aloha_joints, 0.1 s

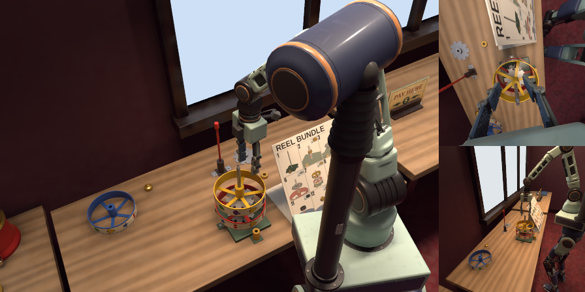R joints -17 16 21 122 -5 41 -74, 345 238 246, -1 5 -100, -91 -42 -1, 58. Torso joints 428. Base. Camera -551 376 1166, 73 -4 -68, -13 -99 -7
[-0.291, 0.287, 0.367, 2.131, -0.088, 0.724, -1.296, 0.42, 0.428, 0.000, 0.000, 0.000]

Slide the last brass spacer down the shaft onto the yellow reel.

[-0.178, 0.258, 0.391, 2.035, -0.045, 0.868, -1.540, 0.42, 0.428, 0.000, 0.000, 0.000]
